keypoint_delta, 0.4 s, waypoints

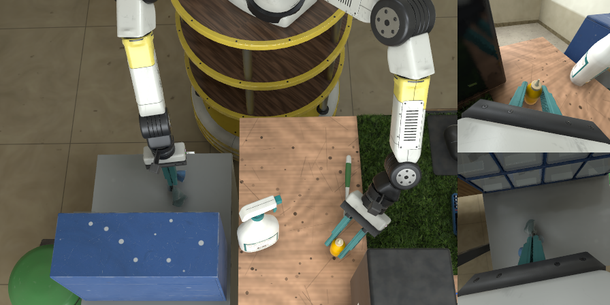R -265 1613 640, 3 98 -21, -100 1 -9, 2. L 175 1499 404, -56 64 -53, -69 0 73, 33. Camera 2301, -6 91 41, 100 6 0

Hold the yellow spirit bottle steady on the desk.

R498553500493500500502500501 L500502500503500497496500504
